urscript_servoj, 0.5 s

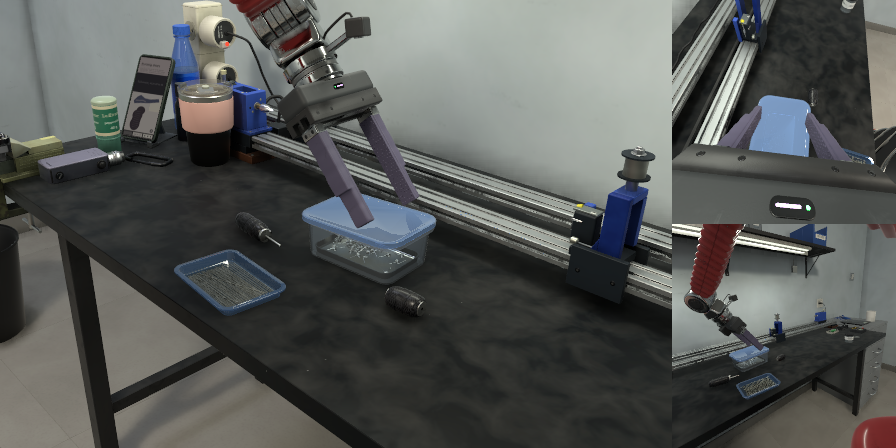R joints 33 45 84 135 -64 122, 448 -488 83, -41 -49 -77, -76 64 0, 82. Camera -323 -431 416, 91 0 -42, 1 -100 1
servoj([0.5829, 0.7925, 1.4713, 2.3647, -1.1207, 2.1264])
rq_move(92)

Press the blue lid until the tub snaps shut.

servoj([0.6115, 0.7962, 1.4856, 2.3475, -1.0925, 2.1240])
